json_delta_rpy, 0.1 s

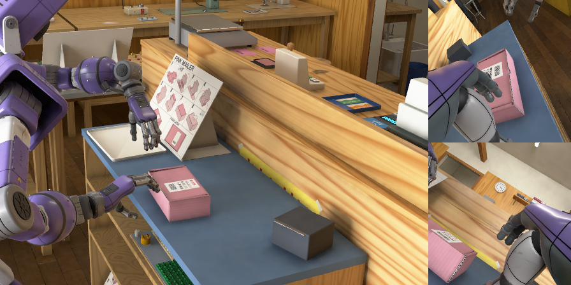R 358 -210 912, 76 17 -63, 61 16 78, 70, tips 15 4 124, 21 89 126, 4 89 125, -13 90 122. L 470 111 940, -1 -2 -100, -17 98 -1, 70, tips 15 -5 124, 21 -89 125, 4 -90 125, -13 -90 122. Base. Camera -127 -1604 1670, 41 83 -37, 90 -43 3

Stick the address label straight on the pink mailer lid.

{"right": {"position": {"x": -2.4, "y": -6.5, "z": 0.1}, "rotation": {"roll": -0.3, "pitch": 1.4, "yaw": 1.5}}, "left": {"position": {"x": -3.2, "y": 17.2, "z": 2.1}, "rotation": {"roll": -0.9, "pitch": -0.4, "yaw": 1.3}}}
